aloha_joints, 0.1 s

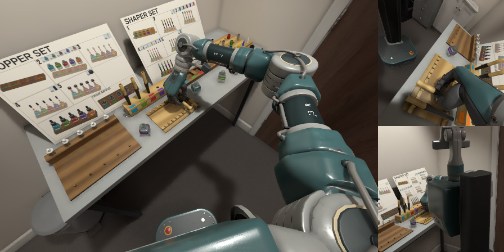R joints 84 32 -91 71 -68 80 99, 573 -95 45, 7 -17 -98, -45 88 -18, 12, tips 15 29 124, 24 55 126, 6 55 126, -10 41 59, -21 41 54. Torso joints 644. Base. Camera 123 -21 532, 53 -14 -83, -25 -97 0
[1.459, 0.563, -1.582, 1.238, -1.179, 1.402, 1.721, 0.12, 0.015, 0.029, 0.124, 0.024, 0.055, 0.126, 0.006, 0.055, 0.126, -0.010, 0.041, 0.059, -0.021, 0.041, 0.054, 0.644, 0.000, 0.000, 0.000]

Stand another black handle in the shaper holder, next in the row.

[1.437, 0.588, -1.542, 1.211, -1.105, 1.383, 1.783, 0.00, 0.016, 0.036, 0.123, 0.023, 0.051, 0.124, 0.006, 0.053, 0.124, -0.010, 0.041, 0.060, -0.021, 0.040, 0.054, 0.644, 0.000, 0.000, 0.000]
